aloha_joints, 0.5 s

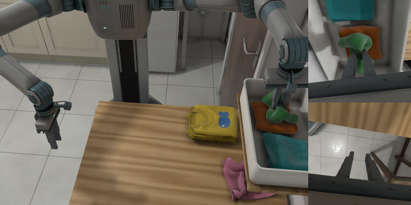R joints 101 38 -116 99 90 -66 -26, 649 -225 137, 10 0 -99, 99 -6 10, 35. L joints 120 46 -124 50 105 -101 -6, 662 599 387, -11 12 -99, -7 -99 -11, 17. Torso joints 725. Base. Camera 1388 198 1184, -68 -2 -74, -2 100 -1
[2.100, 0.807, -2.160, 0.878, 1.838, -1.765, -0.104, 0.13, 1.756, 0.655, -2.028, 1.725, 1.572, -1.160, -0.451, 0.28, 0.725, 0.000, 0.000, 0.000]

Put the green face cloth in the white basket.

[2.055, 0.776, -2.137, 0.792, 1.864, -1.769, -0.147, 0.07, 1.756, 0.655, -2.028, 1.725, 1.572, -1.160, -0.451, 0.28, 0.725, 0.000, 0.000, 0.000]
